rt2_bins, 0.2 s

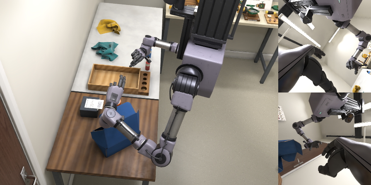R 411 -184 289, 41 88 -25, -40 41 82, 33, tips 15 23 124, 23 71 125, 5 71 125, -11 40 66, -27 37 59. L 395 121 392, 32 -88 -34, 25 43 -87, 96, tips 15 12 123, 26 -106 124, 5 -107 125, -11 -40 66, -27 -38 59. Base. Camera 13 1175 1562, 16 -66 -73, -95 -30 6

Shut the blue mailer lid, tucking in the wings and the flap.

0 128 128 128 128 128 128 167 128 128 128 128 128 128 128 128 128 128 128 128 128 128 128 128 128 128 128 128 128 0 128 128 128 128 128 128 128 128 128 128 128 128 128 128 128 118 179 110
